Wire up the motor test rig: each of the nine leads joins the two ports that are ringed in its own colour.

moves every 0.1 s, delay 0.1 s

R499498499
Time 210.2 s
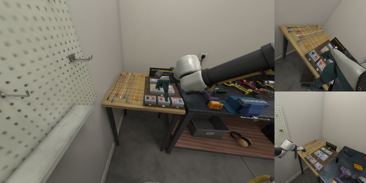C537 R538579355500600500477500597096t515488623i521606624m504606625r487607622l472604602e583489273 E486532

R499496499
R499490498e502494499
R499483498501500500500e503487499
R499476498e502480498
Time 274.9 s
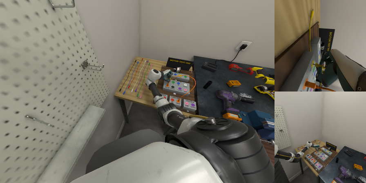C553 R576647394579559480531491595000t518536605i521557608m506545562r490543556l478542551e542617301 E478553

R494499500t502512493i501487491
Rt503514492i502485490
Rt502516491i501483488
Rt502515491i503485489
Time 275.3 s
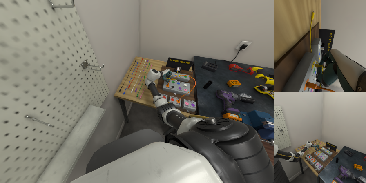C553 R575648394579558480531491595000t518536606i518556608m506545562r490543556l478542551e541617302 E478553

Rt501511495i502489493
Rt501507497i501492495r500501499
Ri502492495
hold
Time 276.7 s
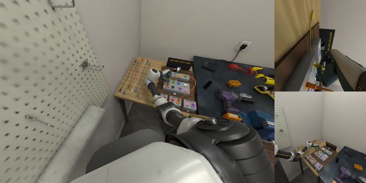C553 R575647394578558478533492594000t518536606i518556608m506545563r490543556l478542551e541616303 E478553

R499502499500505501500t502511494i503488492
R499503499500505501500t502514492i503486490
R499503499499505500500t503516491i504484489
Rt503518489i504482487
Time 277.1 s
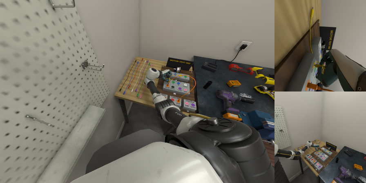C553 R575648394576559472540492591000t518536606i518556608m506545562r490544555l478542550e539613306 E478553

R500502498500501500500t504520487i505480484
Rt504522485i506478482
hold
hold
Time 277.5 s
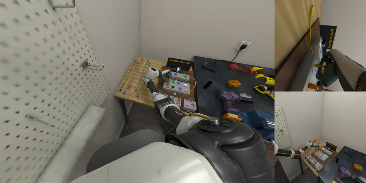C553 R575649394575559470542492590000t518536606i518557608m506545562r490544555l478542550e538612308 E478553

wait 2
R499503498500498500500
R499505498501496500500
R499507497501491499500
R499508496501488499500
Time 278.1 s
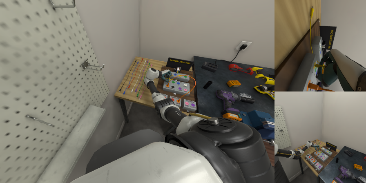C553 R575649394576559473540491591000t518536606i518557608m506545562r490544555l478542550e539613306 E478553

R499506496501486499500
R499506496500486500500
R499505497499490500500t504522486i506477481
hold
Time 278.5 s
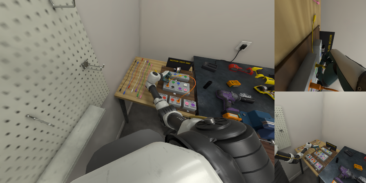C553 R575650394581558490520489597000t518537605i518557609m506545562r490544555l478542550e544620297 E478553

R499505498499498500500
hold
hold
hold
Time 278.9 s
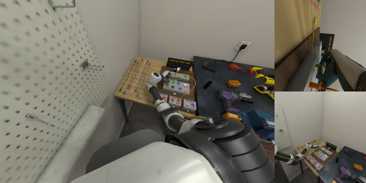C553 R575650394581558492518489598000t517537605i518557609m506545562r490544555l478542550e545620297 E478553

hold
R499506498500502500500
R499507498500505500500
R500508498500509500500
R500508499499512500500
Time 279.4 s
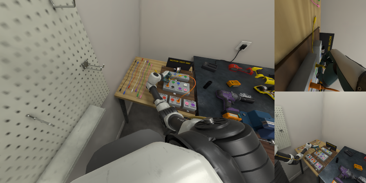C553 R575650395580558488523488597000t517537605i518557608m506545562r490544555l478542550e543619300 E478553

R499508499499514500500
R499508499499513500500
R499507498499509500500
Rt506524483i506476482
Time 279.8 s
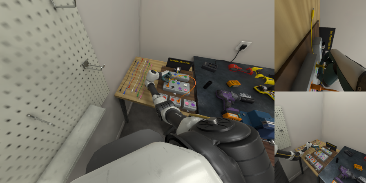C553 R575650394577558474540487591000t515536606i518557608m506545562r490544555l478542550e539613307 E478553

R499507497499502501500
hold
hold
hold
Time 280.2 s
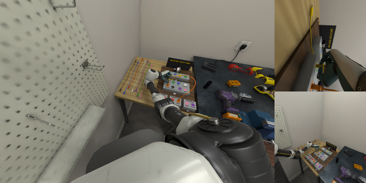C553 R575650394576559472542487590000t515537606i518557608m506545562r490544555l478542550e538612308 E478553

hold
R499502498t505522485i505478484m500500501r499499501l500500501
R499499498t504511494i503489492m500499505r499500503l501499503
R499498498t503498500i500503498m500498508r500498508l501498507
Rt502493500i499508499m500500506r500498506l501498505
Rt502492501i499509501m500500503
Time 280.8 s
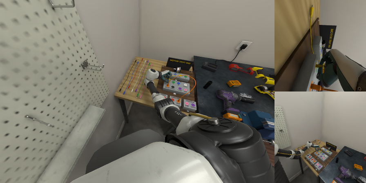C553 R575650393576559472543489590000t517536606i518558607m507543568r490542561l479540555e538613307 E478553

Rm500500502r500500502l500500502
Rt500498500i500502500m500499505r500500502l500500502
Ri500499500r500500502
Rl500500502
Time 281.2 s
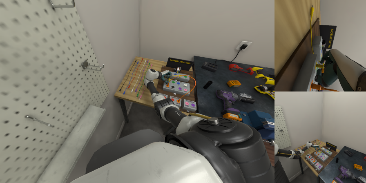C553 R575650393576559472542489590010t518529606i518565608m507543574r490541565l478540559e538613307 E478553

Rr500499501
R501498498r500499501
Rm499501501r500499501
Rl501499500
hold
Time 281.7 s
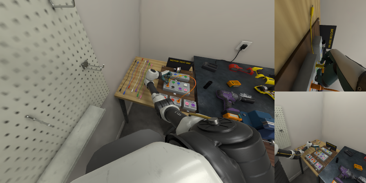C553 R575650393576559472542489590010t517529606i518565608m506543574r490540566l479539560e538613306 E478553

hold
R495489501501501501500
R490480503502501502500
R488475505506503505500
R490476504509505507500
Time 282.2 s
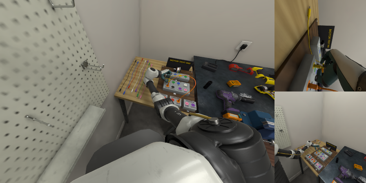C553 R573647394575560472543488589010t517529606i518565608m506544575r490540566l479539560e537612307 E478553

R493476505511506509500
R496479504511506510500
R498481503512506511500
R499483502513507511500
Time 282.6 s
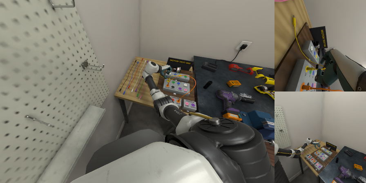C553 R570637397563574477553481582010t517529606i518565608m506544575r490540566l479539560e538611309 E478553

R501487501512507511500
R502490500512507511500
R503493500512507511500
R503496499512507511500
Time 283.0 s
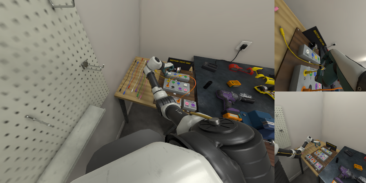C553 R570634398548587486565476572010t517529606i518565608m506544575r490540566l479539560e541611308 E478553

R504500499511507510500
R504501498509507509500
R502500498506504506500
hold
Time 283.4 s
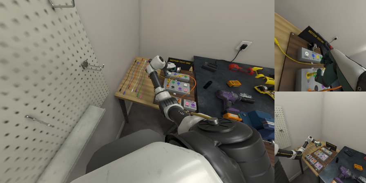C553 R571634399535593494574476563010t517529606i518565608m506544575r490540566l479539560e544612307 E478553

hold
hold
hold
hold
B506497504
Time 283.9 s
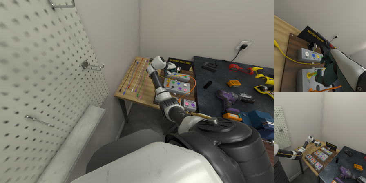C553 R571634398533594496575476562010t517529606i518565608m506544575r490540566l479539560e545612307 E478553

B515492511
B526487519
B535483525
B541480529
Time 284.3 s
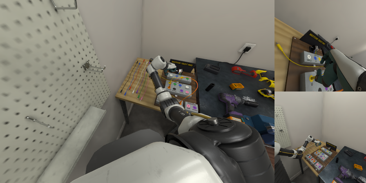C553 R571634400533594497575476562010t517529606i518565608m506544575r490540566l479539560e545612310 E478553

B542479530
B539481528
B534484524
B525488518
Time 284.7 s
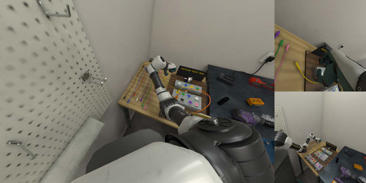C553 R570635398533594496575477562010t517529606i518565608m506544575r490540566l479539560e544612307 E478553

B514493511
R500497496
hold
hold
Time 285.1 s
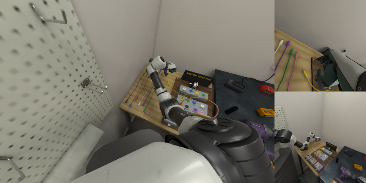C553 R571634397533594496575476562010t517529606i518565608m506544575r490540566l479539560e545613305 E478553

hold
hold
hold
hold
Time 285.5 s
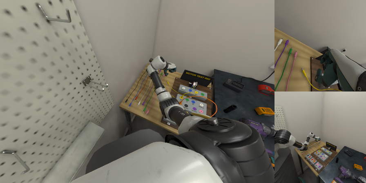C553 R571634399533594496575476562010t517529606i518565608m506544575r490540566l479539560e545612307 E478553

hold
hold
hold
R502503498504503504500
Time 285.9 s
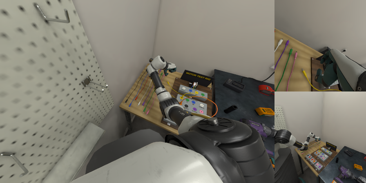C553 R571635398533594496575476562010t517529606i518565608m506544575r490540566l479539560e545612307 E478553

R504509498508506508500
R506513498510507510500
R506515497511508511500
R506516497511508511500
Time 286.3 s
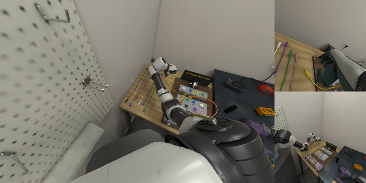C553 R572639398522597504582479553010t517529606i518565608m506544575r490540566l479539560e549614304 E478553

R506517497511508511500
R506519496511508511500
R506519496511508512500
R506519496510508512500
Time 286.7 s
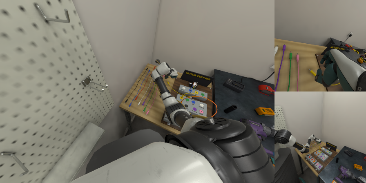C553 R574648398508598519591485539010t517529606i518565608m506544575r490540566l479539560e555617298 E478553

R506519496510507511500
R506519496509507510500
R505518496508506509500
R503516497506505507500
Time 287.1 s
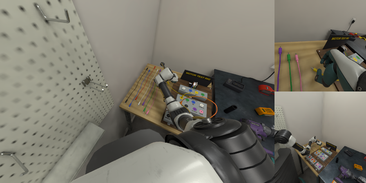C553 R576656398495595532596496528010t517529606i518565608m506544575r490540566l479539560e560619294 E478553

R502515497504503504500
R501508499503501502500
R500503499
hold
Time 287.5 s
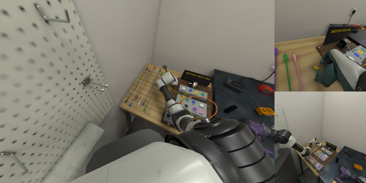C553 R577662397491592537597500524010t517529606i518565608m506544575r490540566l479539560e561620292 E478553

R499499499
hold
hold
R499498499500501500500
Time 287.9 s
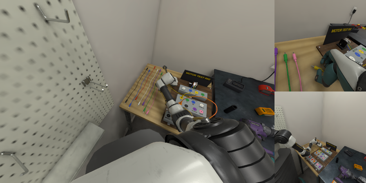C553 R577662397491592537597500525010t517529606i518565608m506544575r490540566l479539560e561620292 E478553

hold
R499498499500500500500
hold
R500499499500500500500
R498503498500502500500
R496507497500504500500
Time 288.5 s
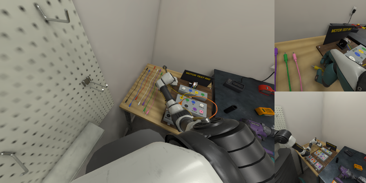C553 R577663397491592537597500524010t517529606i518565608m506544575r490540566l479539560e560620292 E478553

R496507497
R498505498
R500502499
hold
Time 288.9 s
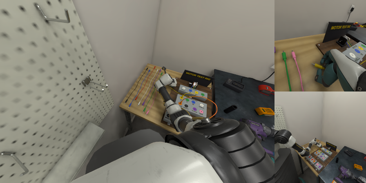C553 R576665397493592538598500521010t517529606i518565608m506544575r490540566l479539560e558620292 E478553

hold
R499502499t500505501i501495500
R499503499
Rt500504500i500495500
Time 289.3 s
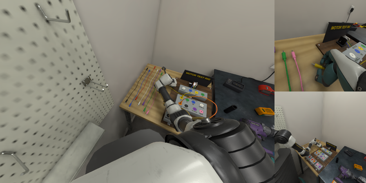C553 R577665397493592537598499521006t517531607i518562608m506544575r490540565l479539560e558620293 E478553

Ri500495500m501500500
Rt500501500i500495500
Rt500498500i501494500
Rt500500499i500498498
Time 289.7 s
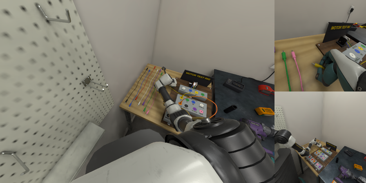C553 R577666397493593537598499520002t517533607i518556609m507544575r490540565l479539560e558620293 E478553

Rt501505496i501495496m500500497r500501498l500501498
Rt501511495i501493495r500500497l501500497
Rt501510495i502492495m500500497l501500497
R499500499500500501500t501511494i502490494m500500497r500500497l501500497
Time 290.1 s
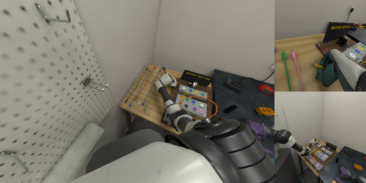C553 R577666397493593537598499521000t518534606i519556607m507544572r490540563l479539557e558620293 E478553

R501491497498500500500t501514492i503487491m500500497r500500497
R503480495496499498500t501514492i503486491m500500497l500500498
R507471493493498495500t500512494i502488494m500500497r500501497l500500498
R510469489489497493500t500507497i501493497m500500497l500500498
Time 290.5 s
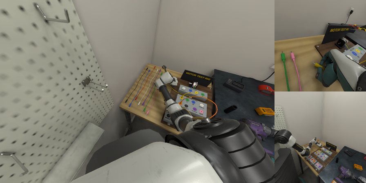C553 R578660395496595531598497522000t518535606i519555607m507544568r490540560l479539554e560619293 E478553

R512469487486496492500m500500497r500501497l500501498
R514471485484496491500t501508496i500492496m500500497r500501498
R515474483483496491500t501510495i502491495m500500497l500501499
R517476482483496491500t501512493i502489493m500501498r500501499l500501499
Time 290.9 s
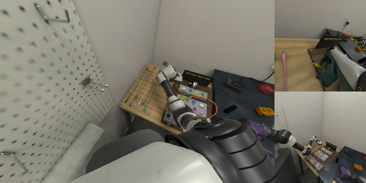C553 R584649388506599510595491529000t518535606i520555608m507544564r490541557l478540552e563616296 E478553

R518477481483496492500t501514493i501488492r500501499
R519480480483496492500t502513493m500501499l500501499
R519482480483496492500t501508496i500493496r499501499l500501499
R520485480483496492500r499502499
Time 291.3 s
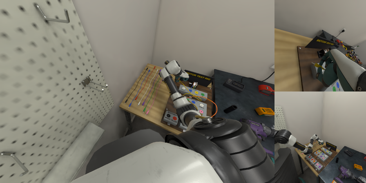C553 R593641379518597486592489537000t518535606i519555608m507545563r490542556l478542551e568613298 E478553

R522487480483497492500
R523490480483497492500
R524492480483497492500
R526495481483497492500
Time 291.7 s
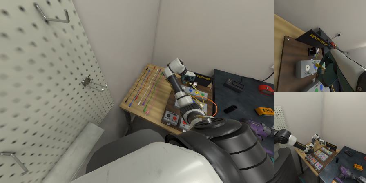C553 R603636371529589464589489544000t518535606i519555608m507545562r490543555l478542551e572611298 E478553

R528497483483497492500
R529498484482497493500
R531499485483497493500
R532502486484497493500
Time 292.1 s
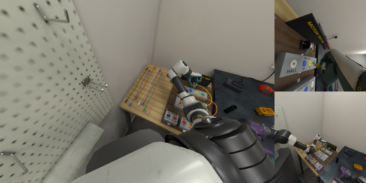C553 R614635364538575447586491550000t518535606i519555608m507545562r490543555l478542551e575610298 E478553

R529506488486497493500t501509495i502491495
R524510489488497495500t501508496i501493496
R514514493493498497500
R506516496497499498500i501493496
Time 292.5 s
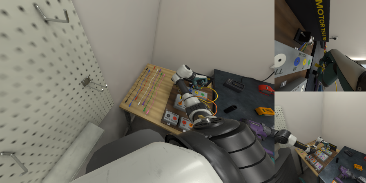C553 R627640359547560435583495555000t518535606i519555608m507545562r490543555l478542551e577609297 E478553

R500512498499500499500
R499505499
hold
hold
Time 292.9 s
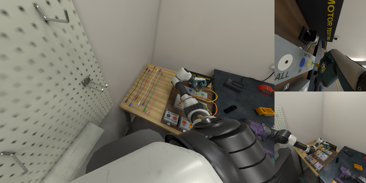C553 R627643359547559434583495555000t518535606i519555608m507545562r490543555l478542551e576610297 E478553

hold
hold
hold
hold
hold
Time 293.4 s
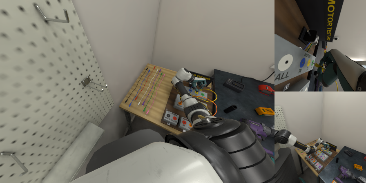C553 R627643359547559434583495555000t518535606i519555608m507545562r490543555l478542551e576610297 E478553

R499498500
hold
hold
hold
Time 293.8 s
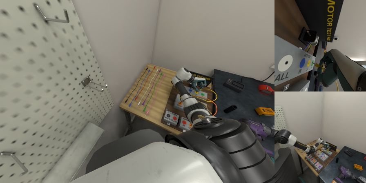C553 R627643359547559434583495555000t518535606i519555608m507545562r490543555l478542551e576610297 E478553

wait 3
R500501497497500504500
R502504495495500507500
R502504496496500506500
R500504498
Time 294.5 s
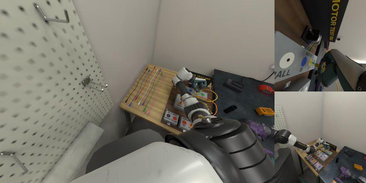C553 R628645358543558431583503555000t518535606i519555608m507545562r490543555l478542551e576609298 E478553

R499503499
R499502499
R499501499
R498500500
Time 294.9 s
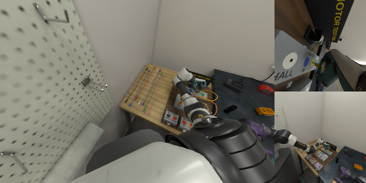C553 R628647358543559431583504555000t518535606i519555608m507545562r490543555l478542551e576609298 E478553

R497499501
R497499502t501510494i502491494
R497499503t501512493i502489493
R496499504t502514492i503487492
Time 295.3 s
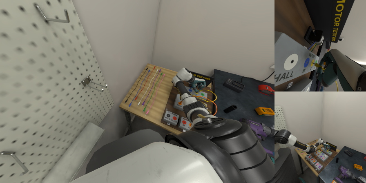C553 R627647359543559431583504555000t518535606i520556608m507545562r490543555l478542551e575609300 E478553

R495499504t502515491i502485490
R494498504t503516490i501482487
Rt504517490
Rt503517490
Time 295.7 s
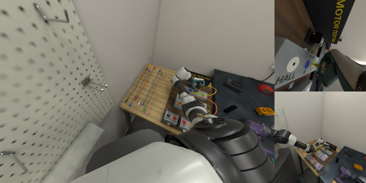C553 R626647360543558431583504555000t517536606i518556609m507545562r490543555l478542551e573609301 E478553

R499499500
hold
hold
hold
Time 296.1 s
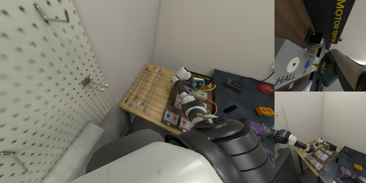C553 R626647360543558431583504555000t517536606i518556609m507545562r490543555l478542551e573608301 E478553

hold
hold
hold
hold
